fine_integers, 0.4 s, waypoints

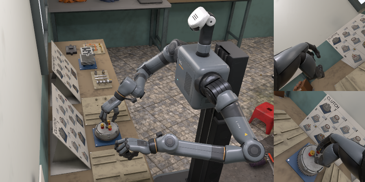R 514 -40 108, 5 2 -100, 97 23 5, 23, tips 16 27 123, 25 66 125, 6 66 124, -13 40 67. L 529 305 198, 64 -12 -75, -74 14 -66, 13, tips 17 -26 108, 26 -67 110, 6 -44 75, -13 -40 67. Base. Camera 731 1221 1154, -23 -80 -55, -97 25 4
51429,-4005,10826,19346,24393,739,2273,1636,2671,12304,2523,6598,12505,560,6592,12438,-1311,4022,6651,52923,30525,19795,-16521,19904,-7478,1320,1722,-2571,10805,2578,-6705,10951,560,-4378,7497,-1309,-4010,6669,0,0,0

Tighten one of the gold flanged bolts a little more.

51204,-6438,10397,12427,28697,902,2249,1630,2691,12302,2544,6590,12507,560,6584,12441,-1333,4034,6597,52930,30573,19781,-16531,19900,-7469,1322,1716,-2584,10804,2603,-6707,10948,560,-4379,7507,-1330,-4009,6590,1,-1,-2
